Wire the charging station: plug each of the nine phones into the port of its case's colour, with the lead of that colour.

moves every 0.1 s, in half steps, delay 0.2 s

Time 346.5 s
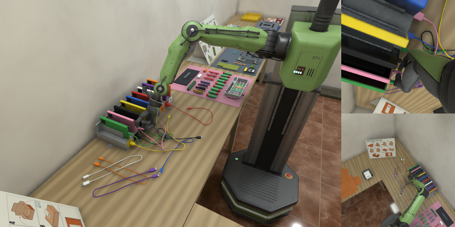C539 R454674439433524430521597514000t517536606i519558607m506545563r490543556e520584498

R498498500500500498500t503520488i503482488
R496498503499502496500t502516491i503485491m500500499r500500499
R495500503499502494500t502511494i502489494m500501499
R495498505498504492500t502513493i502486492
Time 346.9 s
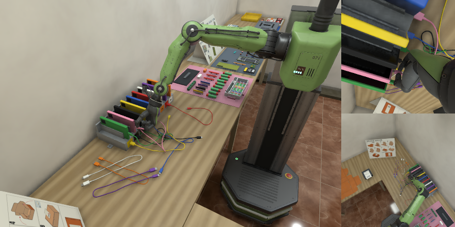C539 R454673439433525430522597513000t517538605i519558607m506545563r490543556e520584498

R493498505498504492500t503515491i503484490
R491500506498506492500t504517489i504482488r500500501
R487500507498506492500t504519487i503480486m500499501
R487500507t505521486i504479485
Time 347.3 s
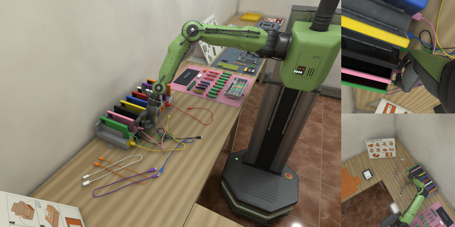C539 R453673439433528431527596512000t516538605i519558608m506546562r490543555e520583497

R487500507500504498500
R487500509
Rt506520487
R493498505500500500500
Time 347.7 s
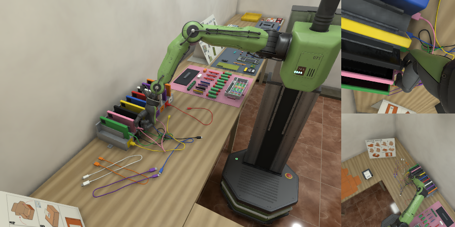C539 R452674439432530433531595510000t515539604i519558607m506545563r490543556e520583496

R493498505
hold
hold
R498498502t504511494i502488493
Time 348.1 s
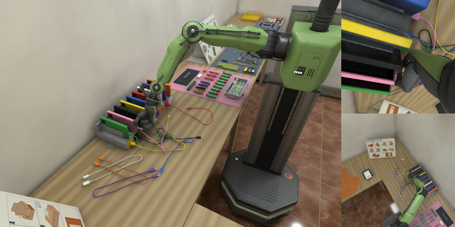C539 R452674439432530433531594510000t515539604i519558607m506545563r490543556e520583496

R502500498t499500500i500499500
R504500497498498500500t500499500i500501500
R504500499t500497501i500502500
R506498501496498499500t500497500i500503499
R511496502494498501500t501493501i500506499m500499503r500499502
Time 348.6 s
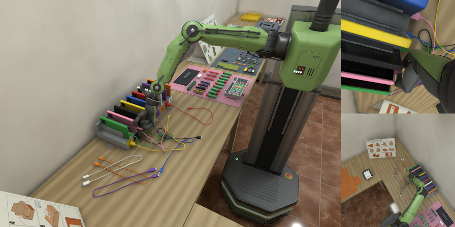C539 R452674440432529433531595510001t514536605i518560608m506545563r490543556e520583497

R515496505490496500500t501492502i499506500m500499506r500498506
R520494508485492499500t502494501i499504500m500500506r500497507
R522494510482482489500m500500506r500498506
R525492511482476479500i500499500m500500505r500499504
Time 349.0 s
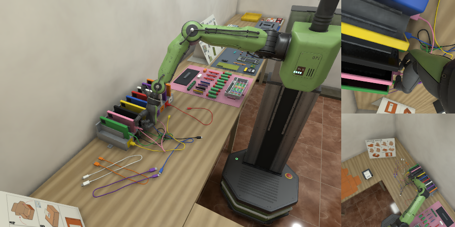C539 R454673440433525430531595505011t515529607i518567607m506544567r490541560e521586504

R527486511481476467500m500500504r500500503
R531476510481482457500
R534472507482492451500t501500500
R535472503485502448500m500500501
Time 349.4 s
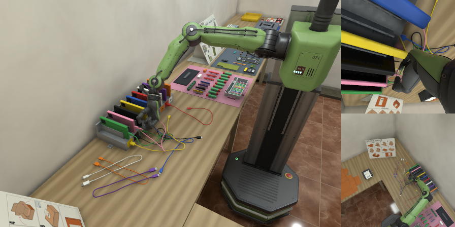C539 R461670442451526417551586497012t517527607i517566608m506544573r490540566e522590511

R535474499491510447500
R536476499497512445500
R538478498501512445500
R538480498505514446500
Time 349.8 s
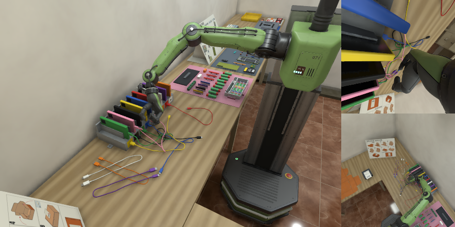C539 R467666442458535416576565489012t517527607i517566608m506544574r490540566e522589512

R538484498510514447500
R540486498514516448500
R540488498516518450500
R540490498519518451500
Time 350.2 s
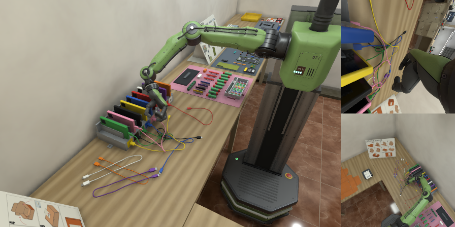C539 R476663442467554422593532483012t517528607i517566608m506544574r490540566e522588510

R541494500521520453500
R541496500523520454500
R540500498526522456500
R540502498528524456500
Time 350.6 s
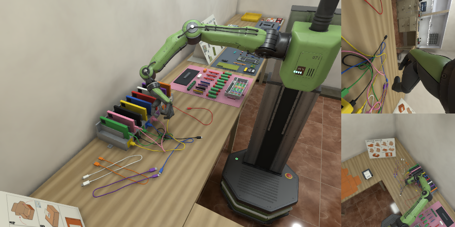C539 R484662442479573435596503472012t517528607i517566608m506544574r490540566e522586508

R540504498528526458500
R539508500529526460500
R538512498531526461500
R538514498531528463500
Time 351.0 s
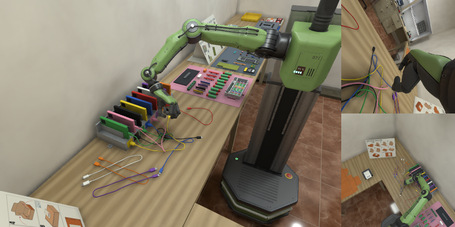C539 R493663443495589454587481454012t517528607i517566608m506544574r490540566e521584506

R540516498532530465500
R539516500532532465500
R539520500532532467500
R539524500530532467500
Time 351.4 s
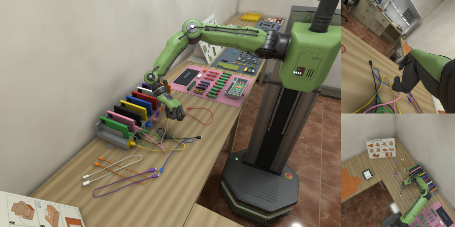C539 R502667443512596474569474433012t517528607i517566608m506544574r490540566e521584505

R536526499531534469500
R536526499531536469500
R536528499531536471500
R536530499529536472500
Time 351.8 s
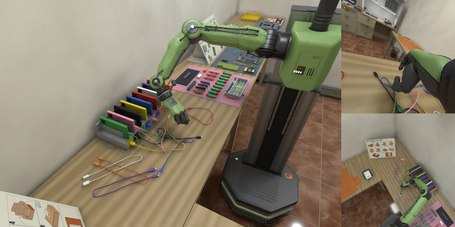C539 R511672444532595493541479411012t517528607i517566608m506544574r490540566e521585505

R533530500526536476500
R527530501523534481500
R521524502518526486500
R516518501512518489500
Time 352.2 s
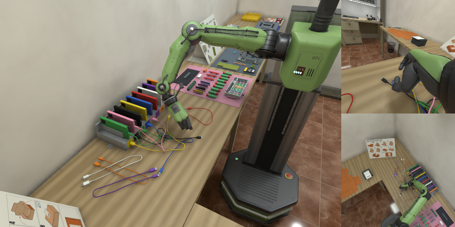C539 R518677444546589500517491402012t517528607i517566608m506544574r490540566e521586506

R508510498507510495500
hold
hold
hold
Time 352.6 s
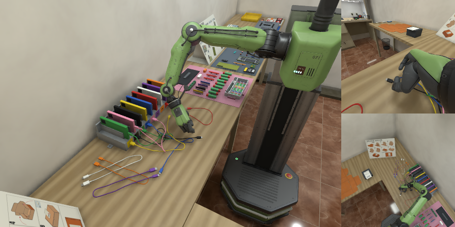C539 R521681445551586501505498400012t517528607i517566608m506544574r490540566e521587506

R500504498e500508500
R500518498e500520500
R500532500e500534500
R500540500e500540500
R500536500e500536500
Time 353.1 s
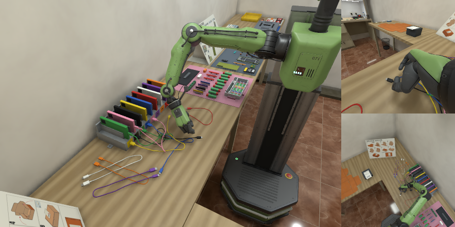C539 R521683444551586501505498400012t517528607i517566608m506544574r490540566e521591506

R500520498e500522500
hold
hold
hold
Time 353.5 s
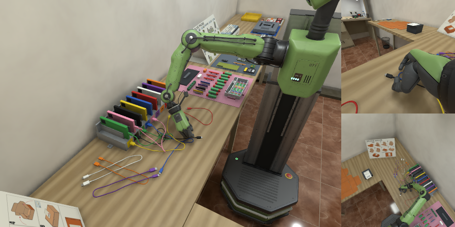C539 R521689444551586501505498400012t517528607i517566608m506544574r490540566e521596506

hold
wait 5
R502502500
R512510500
R524520499500500502500
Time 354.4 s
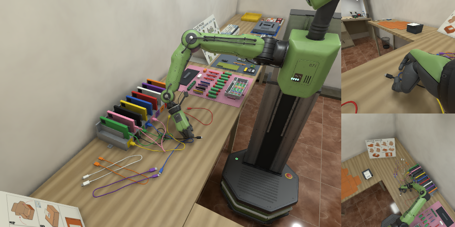C539 R521689444551586501505498400012t517528607i517566608m506544574r490540566e521596506

R531524500503502504500
R531524500503502505500
R527522501501502506500
R518520500499502506500
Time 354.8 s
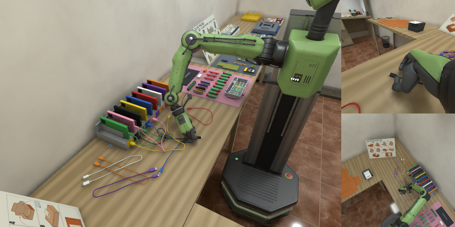C539 R526693444549587502505500400012t517528607i517566608m506544574r490540566e521597506

R508516500499502506500
R504512499501502506500
R502510500501502506500
R500508500501504504500
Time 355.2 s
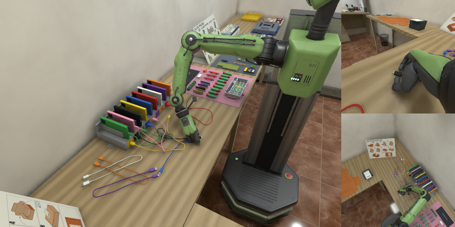C539 R529697444545589501503500400012t517528607i517566608m506544574r490540566e521598507

R500508502
R500508502500502502500i500501501
Rt498499501i499501501
hold
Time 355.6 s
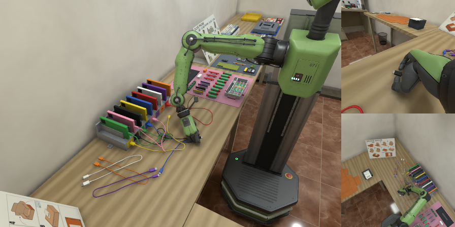C539 R529697444543590501502500400012t519528605i518566607m506544574r490540566e521598508

R500506502500500500500t498503501i499498501
Rt499507501i500496501
R498508502t500509498i501493498m500500499r500500499
Rt501517493i503485493m500500497r500500497
Rt501521489i504481489
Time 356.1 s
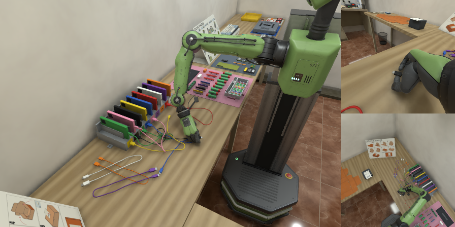C539 R529697444543590501502500400008t519531606i518564607m506544574r490540566e521598507

Ri503483491m500500497r500500497
Rt501519490m500500497r500500497
Rt501519489i504481490m500500497
Ri503481489m500500497r500500497
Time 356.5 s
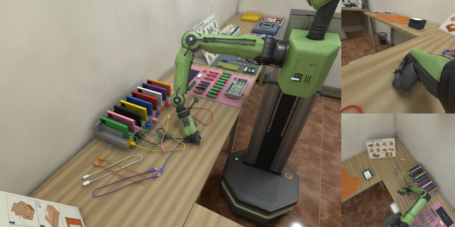C539 R528698444543590501502500400000t520536604i519560605m506544571r490540562e521598508

Rt501519488m500500497r500501497
R501506504
R501502504500500498500m500500497r500501498
R501500504501500496500
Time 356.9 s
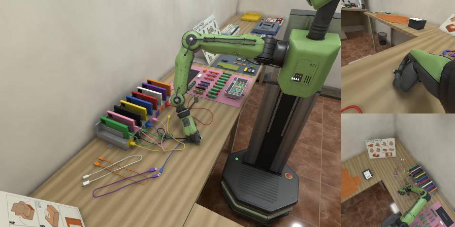C539 R528698444543590501502500400000t520537605i519560606m506544567r490541559e521598508

R503496504501498496500
R502492502501496494500t501518487m500501498r500501499
R508486500500494492500t500517488i503483489
R514482499500494488500t500513491i502487492m500501498r500501498
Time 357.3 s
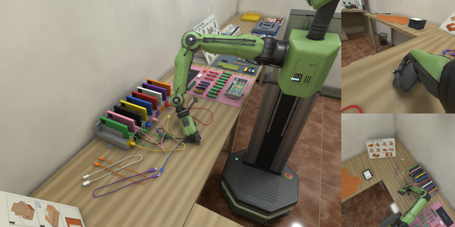C539 R529697444545589501503500400000t520537606i519559607m507544564r490542557e521598507

R520476500499492486500t499508494i501491495m500501498r500501498
R523474502501492484500t499505497i501494497
R521474502501492484500t499504497
R516476501501492485500i501495497m500500501
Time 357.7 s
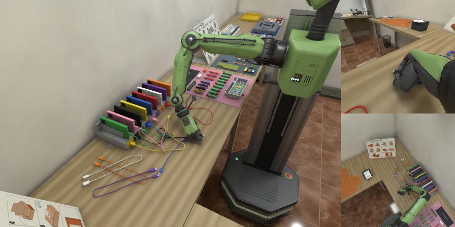C539 R532693444553585504508499400001t519536605i518559607m507546561r490543555e521597506

R510484500t500508497i501492497r500500501
hold
hold
hold
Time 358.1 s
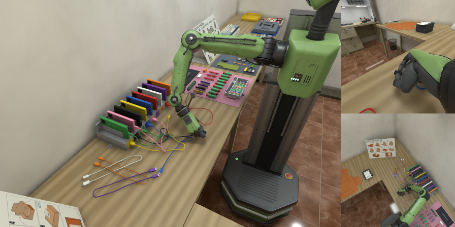C539 R535689445559580507512499401001t519536606i518559607m506546562r490543555e521596505

hold
R500490500t500507496e500490502
R500472500e500474502
R502456500i501493496e500458502
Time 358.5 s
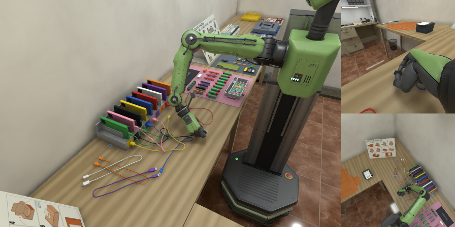C539 R535688445559580506512499401001t519536606i518559608m506546562r490543556e521595505

R502448502e500454502
R502450502t500506497e500454502
R500458502e500456502
R500474502e500472502
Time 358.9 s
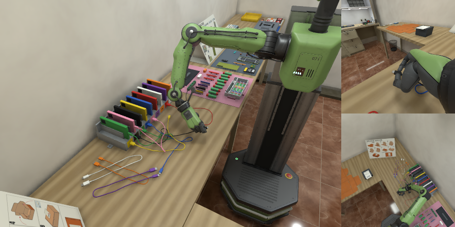C539 R535679444559580506512499401001t519536606i518559608m506546562r490543556e521586505

hold
hold
hold
Rt501506497
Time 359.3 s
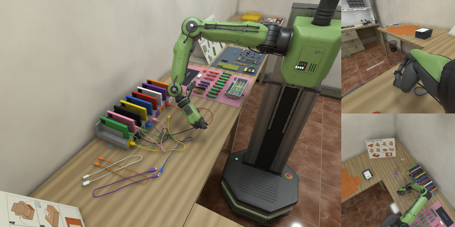C539 R535676445559580506512499401001t519536606i518559608m506546562r490543556e521582505

hold
R499504494499500506500
R494516489497502515500
R488526480493502528500t500505498i501494497
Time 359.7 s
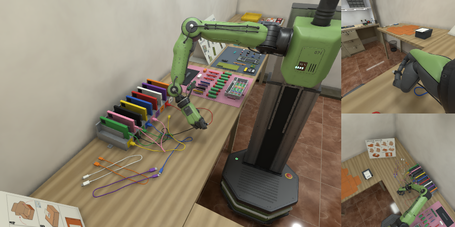C539 R535676444558581506512499401001t519536606i518559607m506546562r490543556e521582505

R482532473492504540500
R476534470492504551500
R472532473493502555500t500506497
R467524476495502556500t500507496i501493496
